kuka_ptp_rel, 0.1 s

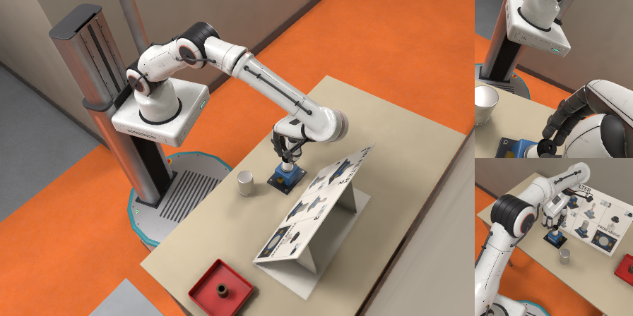R joints 13 46 64 -33 132 155, 606 -87 138, -1 1 -100, -80 60 1, 21, tips 20 45 176, 34 87 178, 9 88 177, -15 61 79, -31 60 72. Torso joints 546. Base. Camera 809 -790 1103, -29 53 -80, 92 38 -9

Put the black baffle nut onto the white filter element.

PTP_REL {A1 -2.10, A2 -0.23, A3 0.34, A4 -6.12, A5 1.01, A6 -9.62}
GRIP(25.9)
SET_middle({middle_x 0.0, middle_y 1.0, middle_z 0.2})
